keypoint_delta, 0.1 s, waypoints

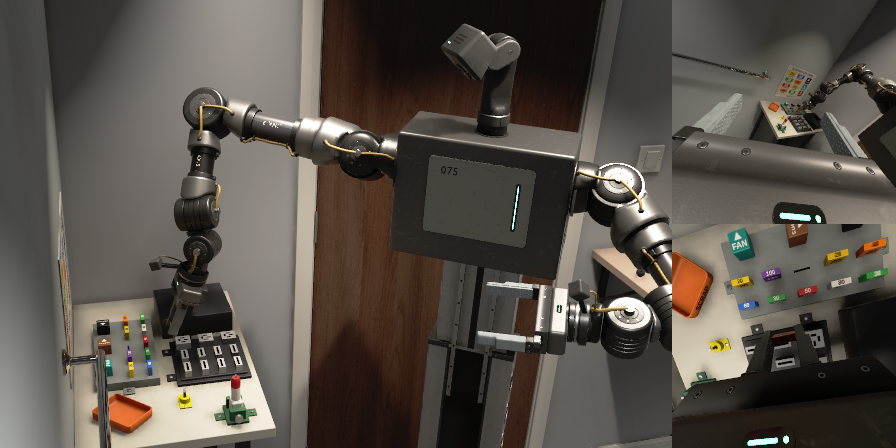R -331 1006 1667, -34 94 -9, -28 0 96, 30. L 276 656 1164, -96 7 27, 25 -23 94, 110. Base. Camera 1108, 2 40 92, 100 -5 0

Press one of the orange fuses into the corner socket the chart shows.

R600500480492500528508500472 L501499499 B499500500
